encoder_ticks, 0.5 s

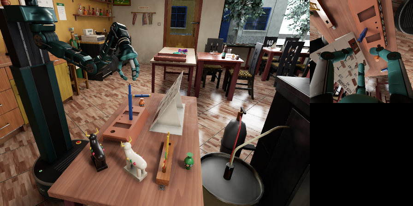R joints -6 61 86 -29 -105 -149, 658 7 291, 18 2 -98, -74 66 -12, 49, tips 0 -33 153, 28 16 153, -28 16 153. Torso joints 585. Base. Camera 1106 -736 558, -35 83 -44, 92 40 3
1981,2747,3026,1718,852,355,49,0,-33,153,28,16,153,-28,16,153,585,0,0,2048

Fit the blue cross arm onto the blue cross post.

1846,2749,2908,1730,875,289,49,0,-33,153,29,16,152,-30,17,152,585,0,0,2048
